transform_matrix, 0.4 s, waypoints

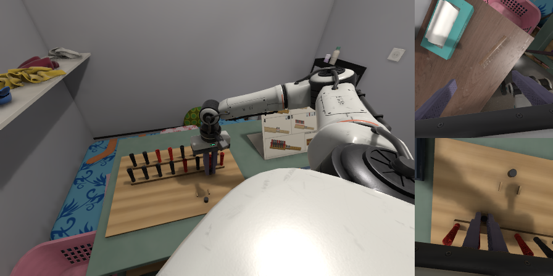R 370 -447 799, 0 0 -100, 63 78 0, 15. L 491 385 1043, 0 0 -100, 0 -100 0, 128. Base. Head -55 38. Camera 120 -71 1314, 45 -65 -62, -82 -57 0
right matrix: -0.778 0.628 -0.005 0.370 0.628 0.778 0.001 -0.447 0.004 -0.002 -1.000 0.799; gripper: 0.015
left matrix: 1.000 0.000 0.000 0.491 0.000 -1.000 0.000 0.385 0.000 0.000 -1.000 1.043; gripper: 0.128
base: 0.000 0.000 0.000
head: -0.960 0.664

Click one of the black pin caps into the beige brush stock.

right matrix: -0.977 0.211 -0.007 0.267 0.211 0.977 0.000 -0.518 0.007 -0.001 -1.000 0.832; gripper: 0.000
